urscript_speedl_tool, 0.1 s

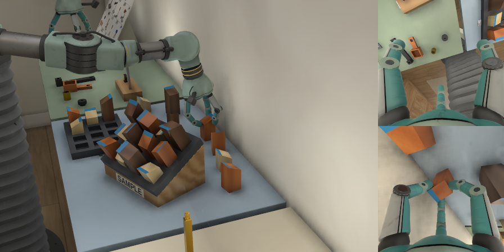R 25 617 1343, 23 97 8, -74 12 66, 37, tips 0 -27 146, 22 13 145, -23 14 146. L -417 440 1667, 0 100 0, 48 0 -88, 142, tips 0 82 147, 71 -41 147, -71 -41 147. Base. Camera 681, -2 43 90, 100 5 0

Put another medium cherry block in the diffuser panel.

speedl(in_tool([-0.038, -0.021, -0.177, 0.00, 0.00, 0.00]), a=5) # right
rq_move(214) # right
set_thumb([0.000, 0.000, 0.000]) # right
set_index([0.000, 0.000, 0.000]) # right
set_middle([0.000, 0.000, 0.000]) # right
speedl(in_tool([0.000, 0.000, 0.000, 0.00, 0.00, 0.00]), a=5) # left
rq_move(0) # left
set_thumb([0.000, 0.000, 0.000]) # left
set_index([0.000, 0.000, 0.000]) # left
set_middle([0.000, 0.000, 0.000]) # left
set_base([0.000, 0.000, 0.00])
